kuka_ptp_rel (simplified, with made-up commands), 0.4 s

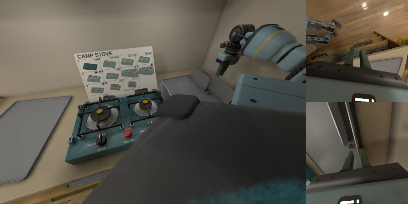R joints 106 120 -78 84 -87 96 0, 146 -756 143, 1 0 -100, -58 -81 -1, 21. L joints 127 71 -79 124 -72 107 -11, 370 329 222, 0 0 -100, 92 38 0, 18. Torso joints 439. Base. Head -54 46. Camera 144 -65 471, 41 -56 -72, -80 -59 0

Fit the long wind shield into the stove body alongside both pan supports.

R: PTP_REL {A1 0.71, A2 0.96, A3 -6.52, A4 0.91, A5 0.80, A6 -6.00, A7 -0.47}
R: GRIP(25.2)
L: PTP_REL {A1 -0.03, A2 -0.01, A3 -0.02, A4 -0.05, A5 -0.03, A6 -0.01, A7 -0.05}
